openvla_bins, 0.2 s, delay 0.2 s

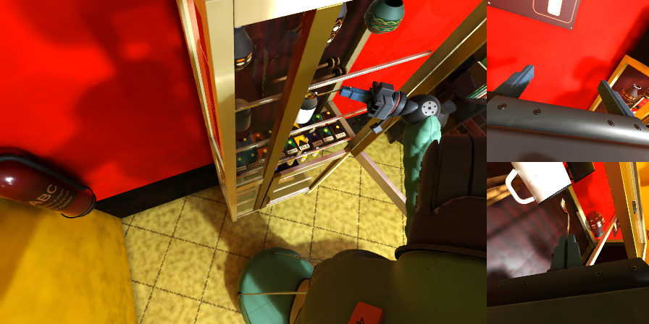R 292 -204 649, -95 -29 10, -29 73 -62, 2. L -516 -3 159, -5 -88 46, 100 -6 -1, 110. Camera 1743, 2 -40 -91

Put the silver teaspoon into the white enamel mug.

121 130 134 142 144 114 0 128 128 128 128 128 128 255
